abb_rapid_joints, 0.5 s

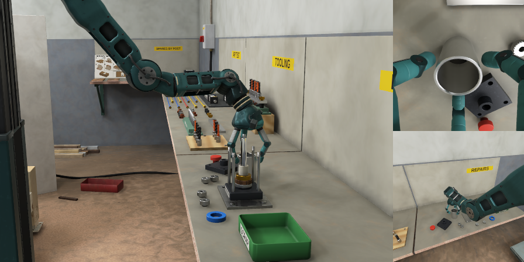R joints -10 32 60 -31 -64 -128, 600 38 73, 0 -1 -100, -81 58 0, 65, tips 0 -41 152, 36 21 152, -35 20 152. Torso joints 822. Base. Camera 192 -1298 433, 18 96 -20, 98 -18 -1
MoveAbsJ [-9.9,31.5,59.6,-30.9,-64.5,-127.6], vmax, fine, tool0;
g_MoveTo 65.1;
Set_thumb [0.0,-41.0,152.4];
Set_index [35.7,20.6,152.3];
Set_middle [-35.0,20.2,151.8];
Set_torso [822.0];
Set_base [0.0,0.0,0.0];

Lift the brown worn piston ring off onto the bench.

MoveAbsJ [-9.9,31.3,66.3,-29.6,-70.1,-131.1], vmax, fine, tool0;
g_MoveTo 66.9;
Set_thumb [0.0,-41.1,153.0];
Set_index [35.6,20.6,152.3];
Set_middle [-36.3,20.4,152.8];
